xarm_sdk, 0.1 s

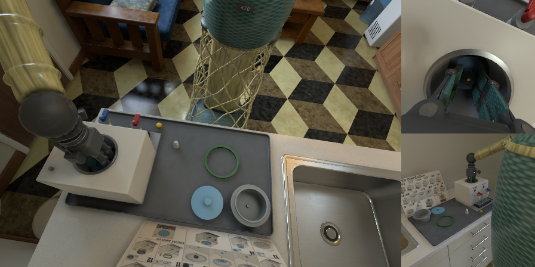R 792 -305 160, 0 0 -100, -17 99 0, 31. Base. Camera 919 -3 708, -46 -6 -88, -24 97 6
arm.set_servo_cartesian([792.1, -305.1, 159.8, 179.9, 0.1, -170.1])
arm.set_gripper_position(237)
base.move(0.0, 0.0, 0.0)

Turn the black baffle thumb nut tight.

arm.set_servo_cartesian([792.2, -304.9, 160.3, 179.8, 0.1, -159.1])
base.move(0.1, 0.0, 0.0)
